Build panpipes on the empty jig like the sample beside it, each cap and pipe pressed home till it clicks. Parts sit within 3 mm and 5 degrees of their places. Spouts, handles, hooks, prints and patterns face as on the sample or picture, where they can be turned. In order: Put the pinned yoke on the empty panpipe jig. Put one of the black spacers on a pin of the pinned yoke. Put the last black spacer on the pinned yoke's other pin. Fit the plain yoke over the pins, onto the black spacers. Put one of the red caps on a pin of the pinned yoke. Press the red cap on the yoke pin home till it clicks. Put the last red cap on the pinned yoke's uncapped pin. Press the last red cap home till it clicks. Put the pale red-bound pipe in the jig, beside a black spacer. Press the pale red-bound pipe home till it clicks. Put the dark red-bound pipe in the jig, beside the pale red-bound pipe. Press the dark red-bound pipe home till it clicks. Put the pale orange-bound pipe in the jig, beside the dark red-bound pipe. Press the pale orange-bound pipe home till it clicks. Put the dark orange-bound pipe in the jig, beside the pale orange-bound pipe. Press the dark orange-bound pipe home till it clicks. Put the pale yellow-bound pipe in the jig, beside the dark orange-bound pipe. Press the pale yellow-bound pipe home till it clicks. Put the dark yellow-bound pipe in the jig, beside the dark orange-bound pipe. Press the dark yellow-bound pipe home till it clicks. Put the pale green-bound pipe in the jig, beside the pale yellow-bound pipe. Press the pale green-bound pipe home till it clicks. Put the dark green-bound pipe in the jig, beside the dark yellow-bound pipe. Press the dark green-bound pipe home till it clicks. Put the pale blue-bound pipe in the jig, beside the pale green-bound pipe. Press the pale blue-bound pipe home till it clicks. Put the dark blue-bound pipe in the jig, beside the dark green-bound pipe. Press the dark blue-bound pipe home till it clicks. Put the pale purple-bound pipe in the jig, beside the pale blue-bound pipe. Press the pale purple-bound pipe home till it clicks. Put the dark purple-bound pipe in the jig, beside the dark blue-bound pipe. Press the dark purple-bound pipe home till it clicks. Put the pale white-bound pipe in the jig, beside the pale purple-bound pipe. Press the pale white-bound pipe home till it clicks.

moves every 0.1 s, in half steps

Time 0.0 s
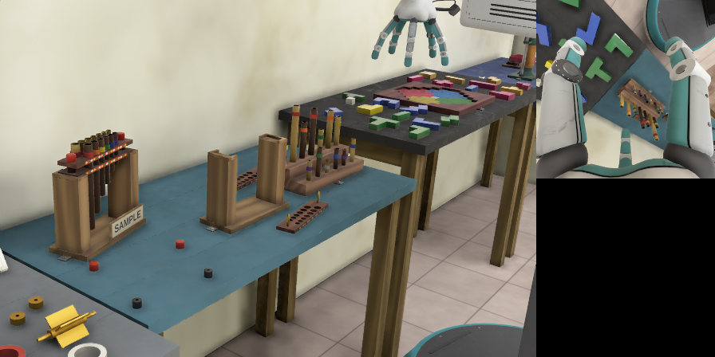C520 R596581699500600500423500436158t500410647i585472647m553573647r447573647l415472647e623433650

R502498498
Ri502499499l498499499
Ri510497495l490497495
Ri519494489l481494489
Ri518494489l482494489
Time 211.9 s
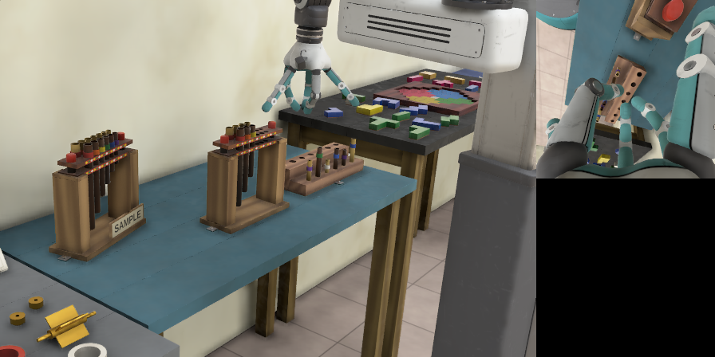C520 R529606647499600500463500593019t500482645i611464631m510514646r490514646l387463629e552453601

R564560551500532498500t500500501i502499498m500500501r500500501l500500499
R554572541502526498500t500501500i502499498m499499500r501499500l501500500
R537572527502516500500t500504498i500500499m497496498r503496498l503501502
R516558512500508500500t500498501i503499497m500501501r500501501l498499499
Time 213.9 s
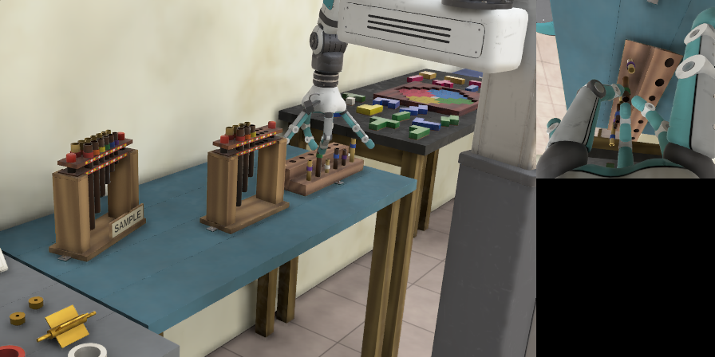C520 R539631655500600500480500598019t500483647i610464632m510514647r489514646l387463629e556475615

R500504498t500505500
Rt500505500m497496500r503496500
Rt500504500m497496500r503496500
Rt500501500m498498500r502498500
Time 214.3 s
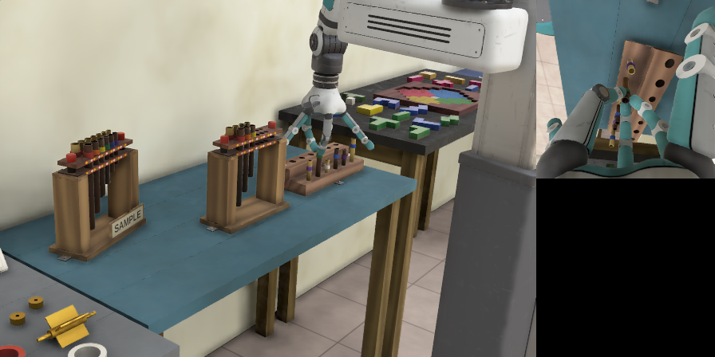C520 R539631655500600500480500598010t500488647i610464631m508510647r492511647l387463629e555476615

Rt500506496i501499499m497496497r503496497l501500501
R502500498t500511493i498500501m494492494r505493494l504501503
Rt500513492i495502504m493491493r506491493l507502506
Rt500513492i493502506m493491493r507491493
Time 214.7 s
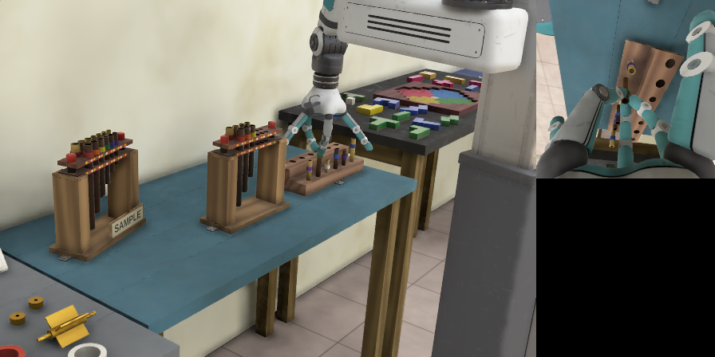C520 R539631655500600500480500598008t500489646i608465633m507509646r493510646l391464633e556476615

Ri494502505m493490492r507490493l506502505
R500488500t500513492i494502505l506502505
R500472500i494502504l506502505
R500446498m493491493l506502504
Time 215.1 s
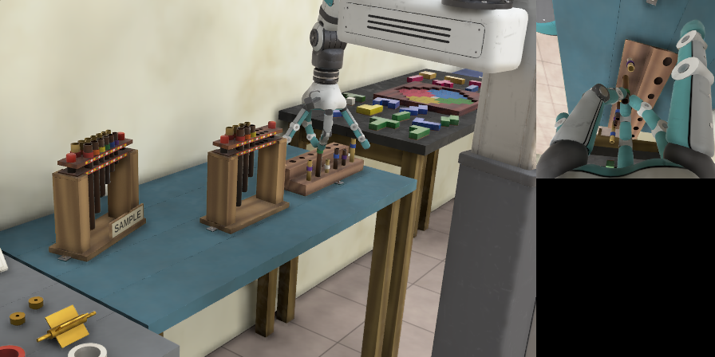C520 R539627655500600500480500598007t500489646i600467640m507509646r493510646l398467639e556474614

R499420496l503501502
R489410483i496501502
R473416463i495502503l502501501
R462422448
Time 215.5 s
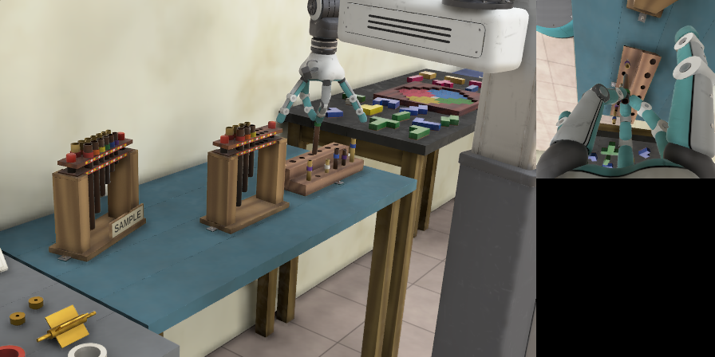C520 R535609649500600501480499598007t500489646i596469642m507509646r493510646l402468641e556458607

R457426443i495502503l503501502
R456430443l504501502
R456430443
R456430443
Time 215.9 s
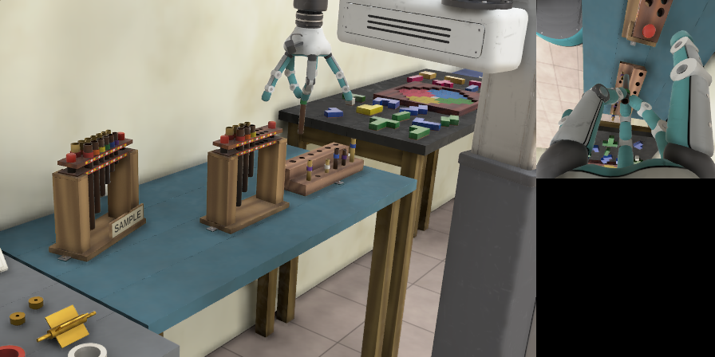C520 R526595638500600501480499598007t500489646i592470644m507509646r493510646l406469643e553444594

R456430443l502501501
R454430440l503501501
R454432440
R451442438
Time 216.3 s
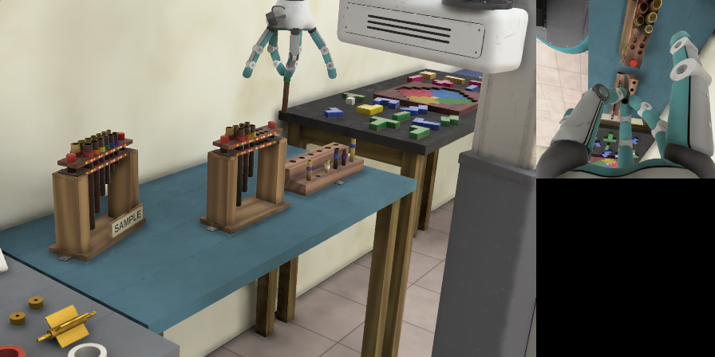C520 R514578623500600501480499598007t500489646i592470644m507509646r493510646l410470644e552433580

R448456433i499500500l502501501
R449486433
R454526438
R467550456i498501501m493491494
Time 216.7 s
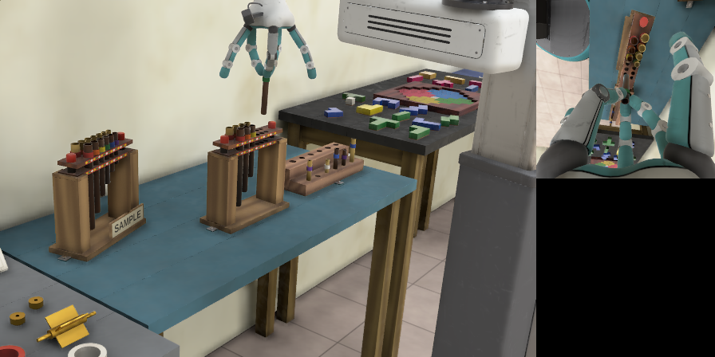C520 R503579609500600501480499598007t500489646i591470645m507509646r493510646l411471645e547430572

R483548478
R495532493
hold
hold
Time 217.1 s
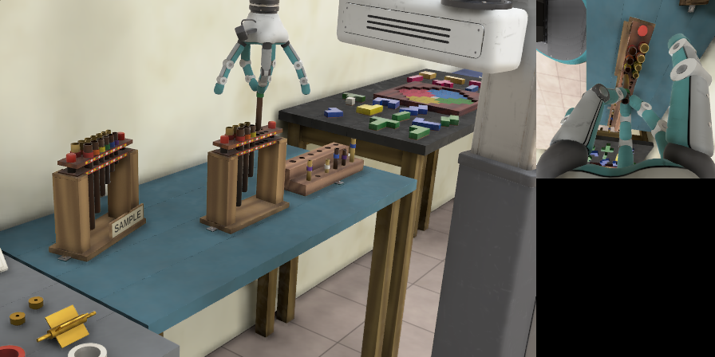C520 R502585608500600500480500598007t500489646i589471645m507509646r493510646l411471645e542435574

hold
hold
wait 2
R504498501
hold
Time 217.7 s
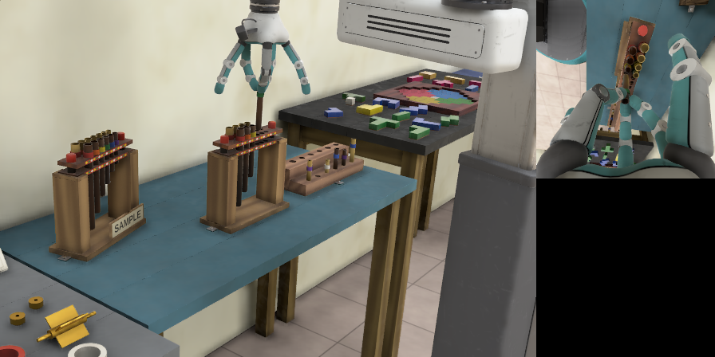C520 R502585608500600500480500598007t500489646i589471645m507509646r493510646l411471645e542435574

R504498501
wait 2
R502500498
R502504498
R500508498
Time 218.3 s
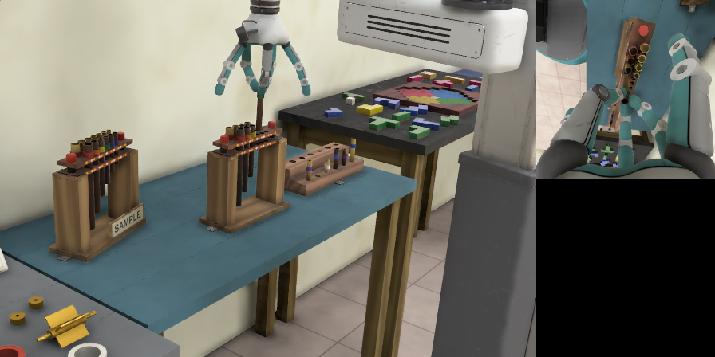C520 R502586608500600500480500598007t500489646i589471645m507509646r493510646l411471645e542435574

R498508498
R500508498
R502508498
R502510498
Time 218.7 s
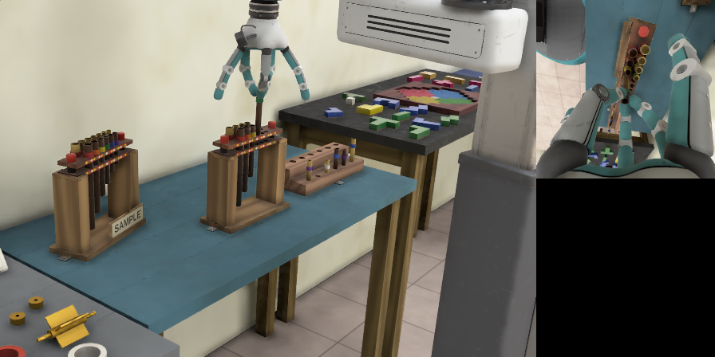C520 R502588607500600500480500598007t500489646i589471645m507509646r493510646l411471645e541436575

R502510498
R502510498
R502508500
hold
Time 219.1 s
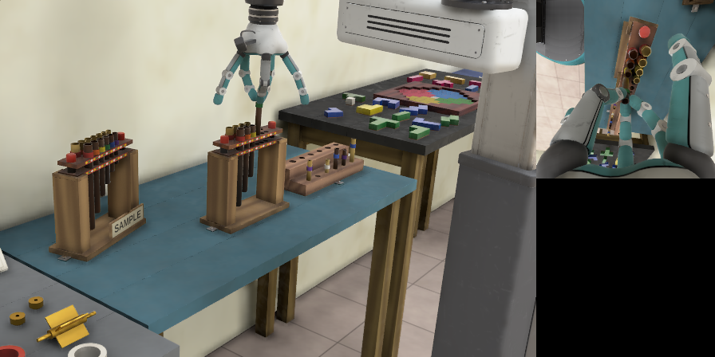C520 R502590607500600500480500598007t500489646i589471645m507509646r493510646l411471645e539438576

hold
hold
R502512498
R502528500
R502538500
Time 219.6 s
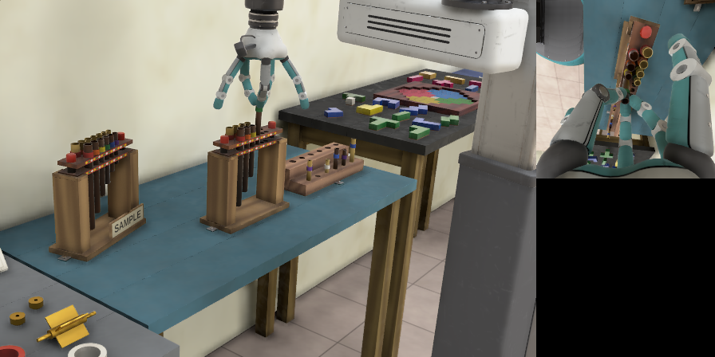C520 R502592607500600500480500598007t500489646i589471645m507509646r493510646l411471645e538440577

R502538500
R502534498r508490493
R502526498t500510494m495493495r506493495
R502514500t500503498m498498498r502497498
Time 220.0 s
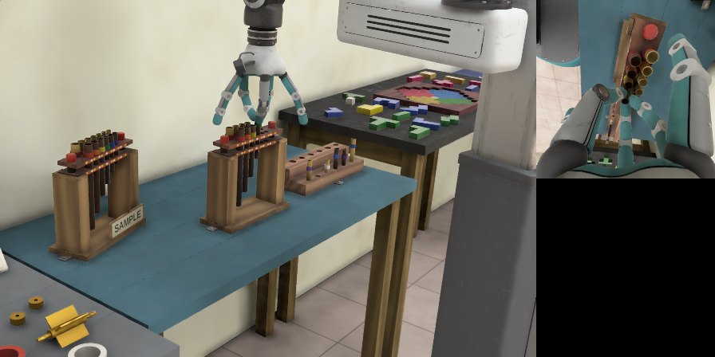C520 R501601607500600500480500598008t500489646i589471645m507509646r493510646l411471645e534446580

R502504500t500499500m500501500r499500500
Rr499500500
Rt500499500m500501500r499501500
Rm501501500
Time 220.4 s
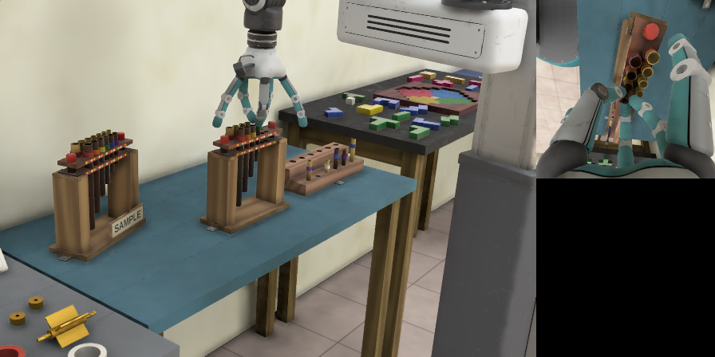C520 R501602607500600500480500598011t500487646i589471645m508511646r491511646l411471645e534446581

Rt500498500m502502500r499502500
hold
Ri502499499m501501500l498499499
Rt500498500i512496493m501501500l488496493
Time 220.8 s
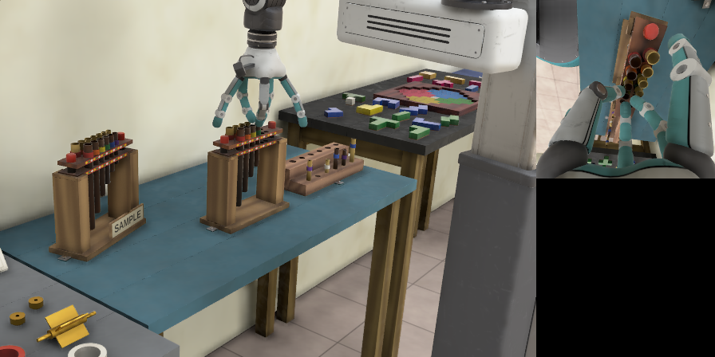C520 R501602607500600500480500598015t500485646i589471645m509512646r491513646l411471645e534446581

R502498502t500498500i513496492m501501500l487496492
R500490508t500495500i513496492m503504500r497504500l485495491
R498484518t500492500i512496491m505507500r495507500l487496491
R495488532t500489500i510497493m506509500r494509500l491497493
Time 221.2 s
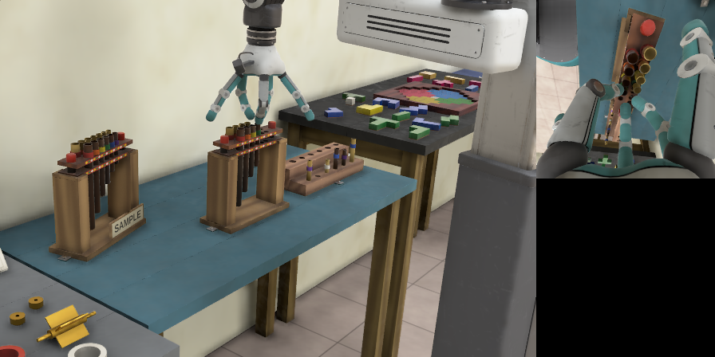C520 R501600609500600500480500598023t500480646i604466637m511515646r489516646l394466635e534446581

R495496540t500488500i508497493m507510500r493510500l494498495
R497500530t500491500
R499504512i502499498m504505501l495498495
R502508502
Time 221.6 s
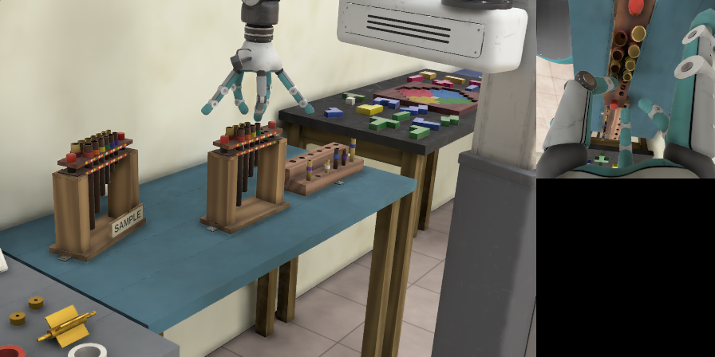C520 R500600615500600500480500598044t500469646i609464633m517524646r483524646l390464632e535448584

R502512498i503499498l497499497
R502516498i503499497l496499496
R502522498l496499496
R502520498t500497502
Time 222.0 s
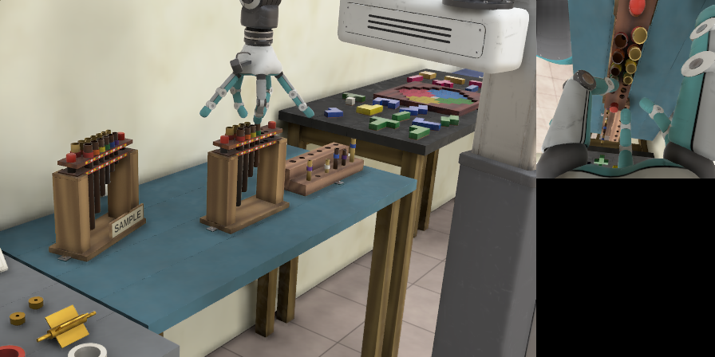C520 R500602615500600499480501598045t500471644i612463630m519526647r482525646l390464632e534449584

Rt500496503
Rt500495504
R503518503t500494505
R503514503t500493505
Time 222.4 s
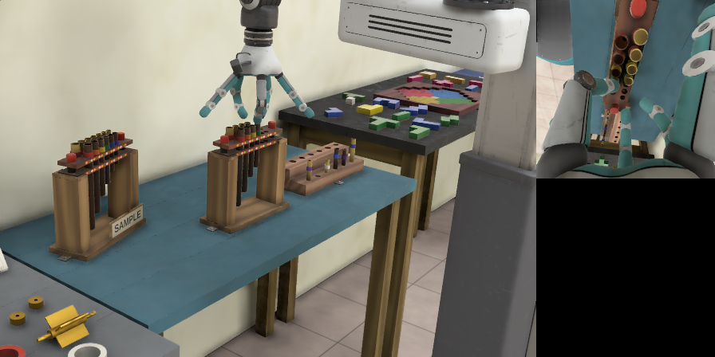C520 R500602615500600498480502598045t500472644i613463629m519526647r482525646l390464632e534449585

R501498504t500492505
R505476507t500495503m499498500r500499500l497499497
R517444516t500503500m497496500r502497500
R534424532t500510499m495493500r504494501
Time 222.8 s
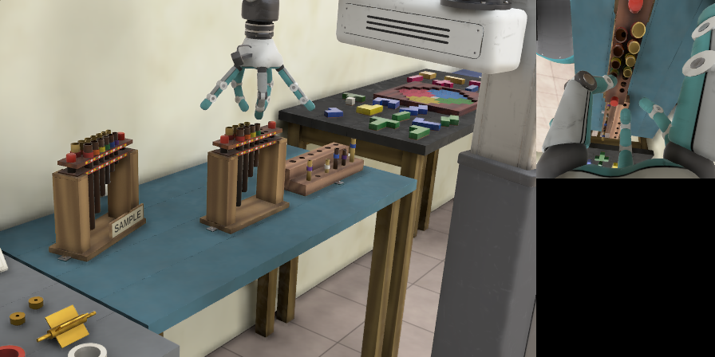C520 R500597617500600500480500598047t500467648i613463629m518524647r482525646l390464632e537445583

R554448551t500513499m493491500r506492501
R566486570t500508499m497496500r505493500
R571516577t500506497i499501501m497496498r503496498l498499498
R571530577t500502499i500501500m499498499r501498499
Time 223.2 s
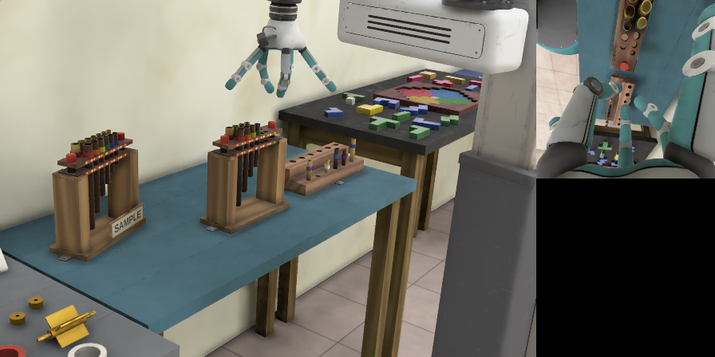C520 R514592631499600500480500598027t500479646i613463629m513517647r487517647l390464631e547442589

R572536574t500503500i500500499m497497500r502497500
R570536573t500504499i499500501m497497499r503497499l499500499
R569536575t500509496i496501504m495493496r506492496l502501501
R571536576t500501500i501500500m499499500r501499500l498499498
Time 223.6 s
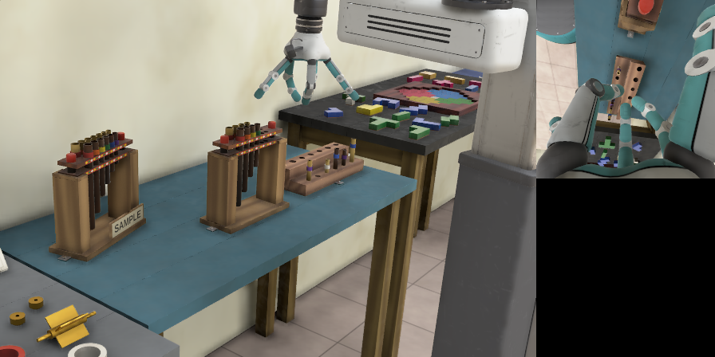C520 R529600648499600500480500598017t500484645i612464630m510514645r490514645l391464632e554450601

R571534576t500501500i500499500m499499500r501499500l497499497
R570534573t500503498i498500502m498497498r502497498l498499498
R570536573t500497501i501500499m501501501r499502501l497499497
R570536573t500501499i500501500m499498499r501498499l498500498
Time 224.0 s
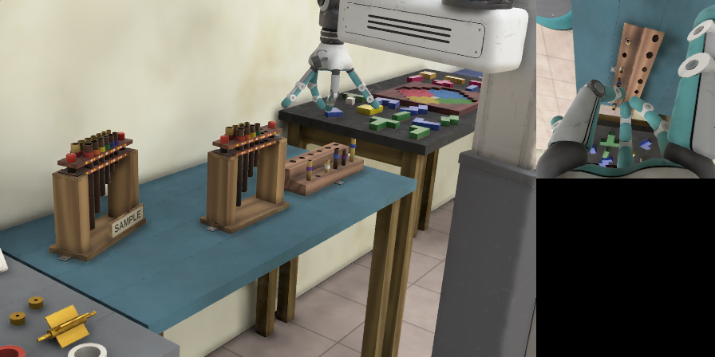C520 R544608665499600500480500598011t500487643i611464631m508511644r492511644l391465633e562461611

R570534573t500504499i498501502m498497499r502497499l501500500
R568536573t500507497i494502505m496495497r504495497l504501503
R563546567m497496498r503496498l505502504
R555554557t500493504i503499497m503505503r497505503l491497492
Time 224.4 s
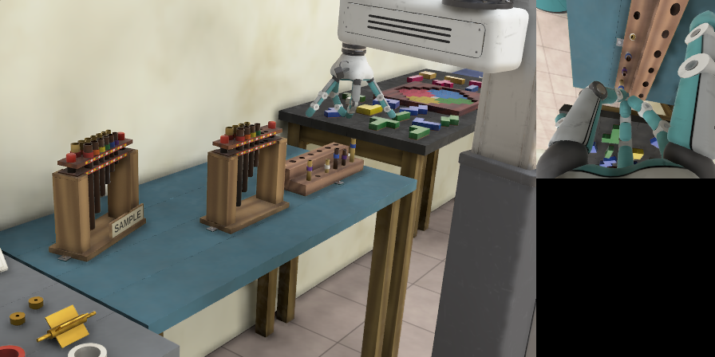C520 R558617681499600500480500598005t500491642i607466634m507508643r493508643l398466638e571475619

R535552537
R515544514l489496491
R502524500l496499496
R498506498l499500499
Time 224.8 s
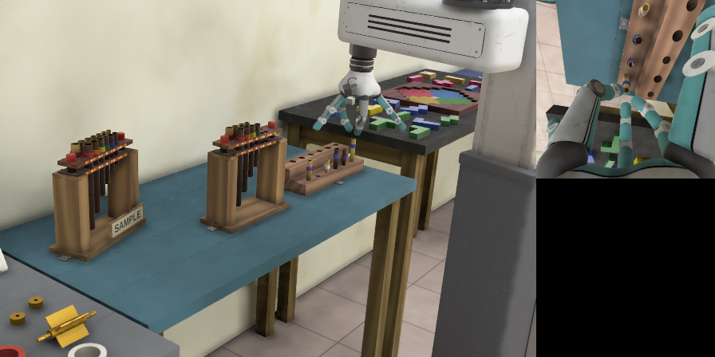C520 R563627686499600500480500598018t500483646i612464630m510514646r490514646l388463630e574486622

hold
hold
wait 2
R498496498
hold
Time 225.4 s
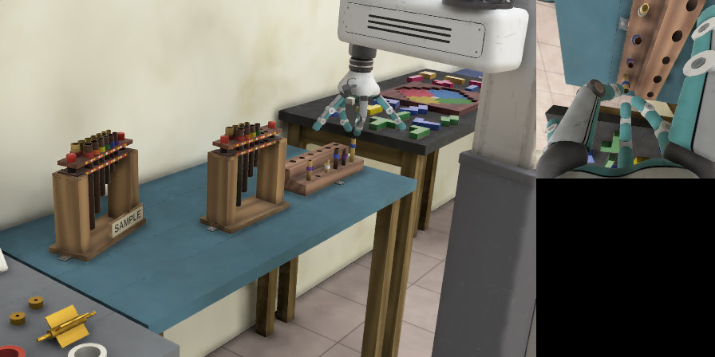C520 R563627686500600500480500598019t500482647i612464630m510514646r490514646l387463629e574485622

hold
hold
R500512498
R502526498
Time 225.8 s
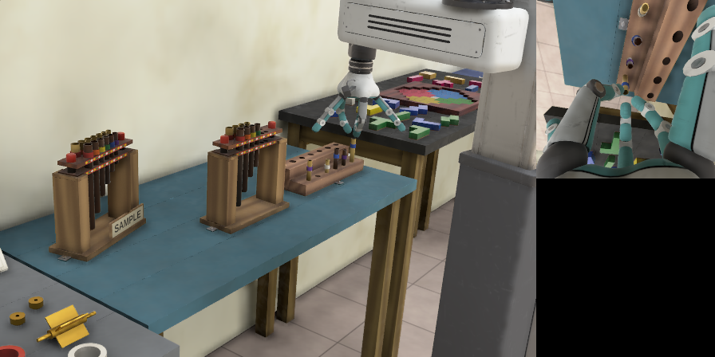C520 R563629686500600500480500598019t500482647i612464630m510514646r490514646l387463629e573486622

R503530497
R500524498t500502500m499499500r501499500
R500514498t500505500m497496500r503496500
Rt500505500
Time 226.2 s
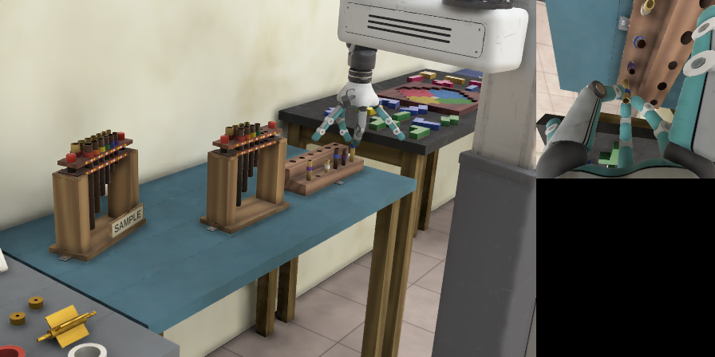C520 R563634686500600500480500598016t500484647i612464630m509513647r491513647l387463629e573491623

R500498500t500505500m497496500r503496500
Rt500501500m500499500r500499500
Rt500506497i498500501m497495497r503495497l502501502
Rt500511493i494502505m494491494r506491494l506502505
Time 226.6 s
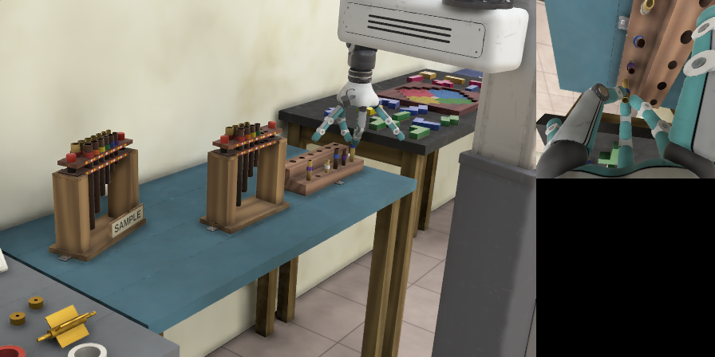C520 R563634686500600500480500598010t500487647i612464630m508510647r492511647l387463629e573491623

Rt500515491m492489492r508489492
Ri494502505l506502505
R500494498i494502505m492490493l506502505
R500478498i494502505l506502505
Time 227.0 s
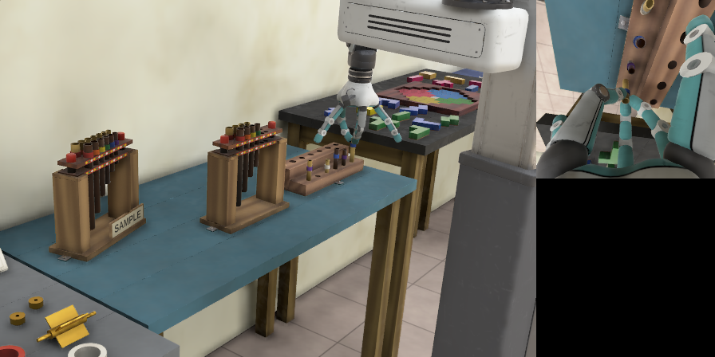C520 R563633686500600500480500598007t500489646i604466636m507509646r493510646l395466636e573491623

R500456498i494502504l506502504
R496430491500498500500i494502504l506502504
R486412480500494500500i493502504r508490493l507502504
R466418460500486500500i493502504l507502504
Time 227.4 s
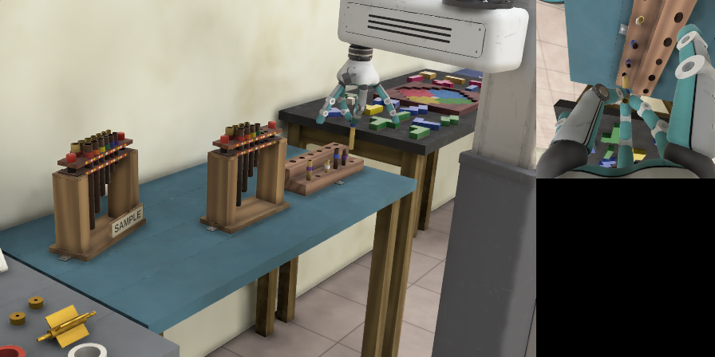C520 R562620684499600501478499598007t500489646i598468640m507509646r493510646l401468640e573478620

R448434439500480500500i493502504l507502504
R438446429498476500500i493502503l506502503
R436450428498474500500
R437452426500476500500l504501502
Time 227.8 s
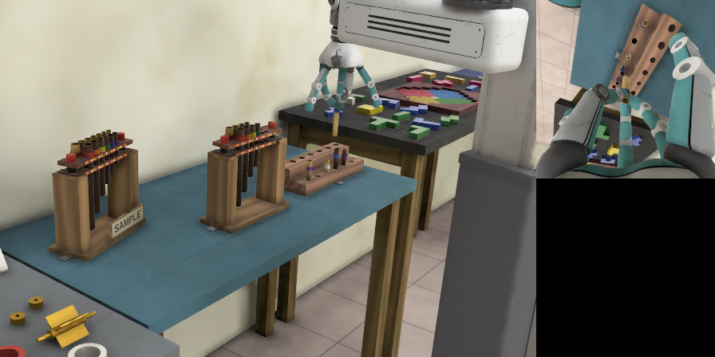C520 R547606668500600501459499591007t500489646i589471645m507509646r493510646l409471644e566461612

R437450426500476500500
R437450426498476500500
R436452428498476500500
R438452429500474500500
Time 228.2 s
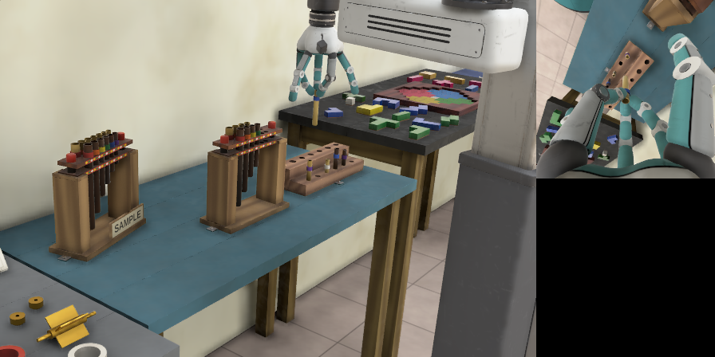C520 R535596654500600501445500583007t500489646i589471645m507509646r493510646l411471645e558449602

R438452429500474502500
R438452429498476502500
R438452429498476500500
R436450428500476500500
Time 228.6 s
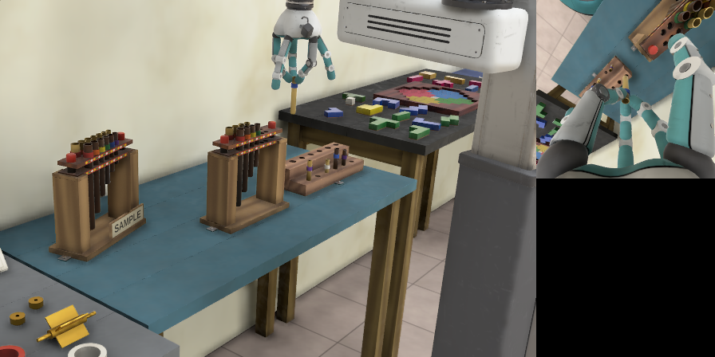C520 R519585636500600501428499570007t500489646i589471645m507509646r493510646l411471645e552439589

R437452426500476502500
R439456427498474502500
R438468429498474500500
R441502433498478500500
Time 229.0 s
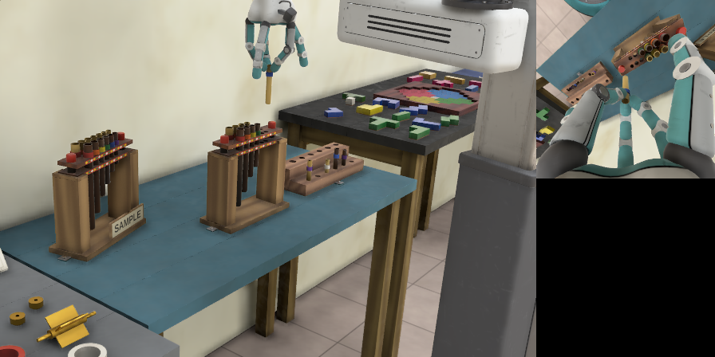C520 R506577622500600501417500556007t500489646i589471645m507509646r493510646l411471645e548433577

R450538441500480500500
R470552462500486502500
R489544485
R501524496
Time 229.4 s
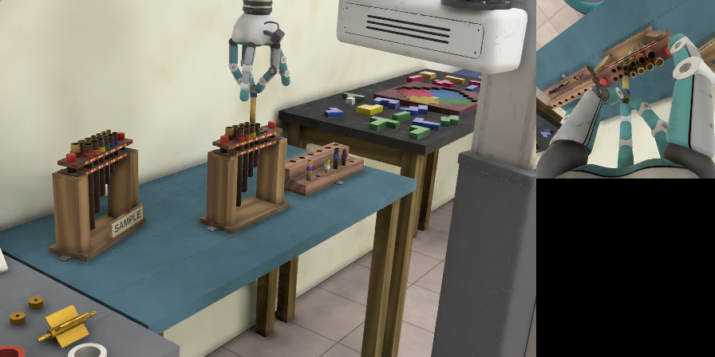C520 R498587613500600500412500548007t500489646i589471645m507509646r493510646l411471645e540438577

hold
R502498498500500500500
hold
hold
hold
